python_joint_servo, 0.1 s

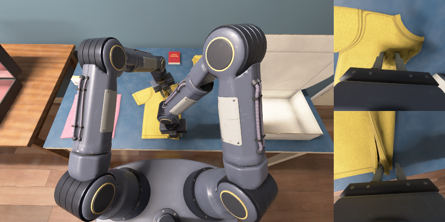R joints -33 54 1 120 -50 36 84, 314 -47 24, 0 -20 -98, -1 -98 20, 32. L joints -18 65 -6 75 -4 42 42, 555 1 26, 0 -21 -98, 41 -89 19, 32. Torso joints 519. Base. Head 0 60. Camera 40 0 735, 49 0 -87, 0 -100 0
right.servo_j([-0.577, 0.944, 0.023, 2.098, -0.878, 0.631, 1.461])
right.gripper.move(0.032)
left.servo_j([-0.317, 1.137, -0.103, 1.300, -0.062, 0.741, 0.735])
left.gripper.move(0.032)
torso.move(0.519)
base.move(0.000, 0.000, 0.000)
head.move(-0.001, 1.051)

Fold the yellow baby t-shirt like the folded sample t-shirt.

right.servo_j([-0.558, 0.925, 0.028, 2.109, -0.879, 0.612, 1.446])
left.servo_j([-0.335, 1.137, -0.122, 1.301, -0.071, 0.751, 0.751])
